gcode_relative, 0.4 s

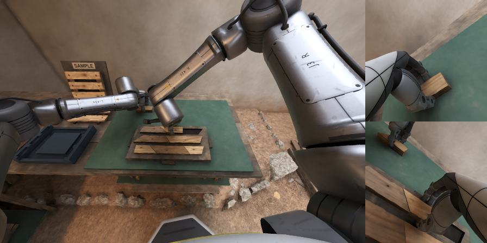R 550 -28 52, 2 -2 -100, 98 -20 2, 42, tips 14 21 134, 26 79 136, 7 79 136, -11 46 60. L 763 120 38, 1 0 -100, -98 18 -1, 34, tips 14 -25 134, 25 -75 135, 6 -75 135, -11 -43 68. Base. Head -9 45. Camera 136 -12 523, 69 -11 -71, -16 -99 0

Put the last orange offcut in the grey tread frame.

T1 G91 G1 X0.3 Y-0.2 Z3.2 A0.0 B0.0 C0.0 S46.5
T1 M100 (thumb) 0.7 -1.4 -0.5
T2 G91 G1 X0.1 Y0.5 Z12.0 A0.0 B0.0 C0.0 S19.3
T2 M100 (index) -0.2 1.8 -1.1
T2 M100 (middle) -0.4 1.6 -0.8
T2 M100 (ring) 0.0 -1.0 -4.0
